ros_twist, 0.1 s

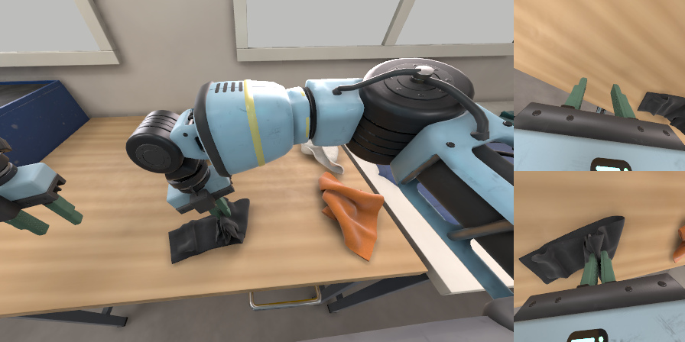R 437 49 865, -2 -28 -96, 19 -94 27, 7. L 421 358 908, 0 0 -100, 29 -96 0, 45. Base. Head -6 46. Camera 224 -8 1213, 70 -7 -72, -10 -99 0

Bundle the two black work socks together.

right_twist: {linear: {x: -0.010, y: 0.047, z: -0.053}, angular: {x: -0.20, y: 0.02, z: 0.30}}
right_gripper: {position: 0.004}
left_twist: {linear: {x: 0.003, y: 0.022, z: -0.009}, angular: {x: 0.00, y: 0.00, z: 0.00}}
left_gripper: {position: 0.045}
cmd_vel: {linear: {x: 0.000, y: 0.000}, angular: {z: 0.00}}
head: {pan: 0.00, tilt: 0.00}
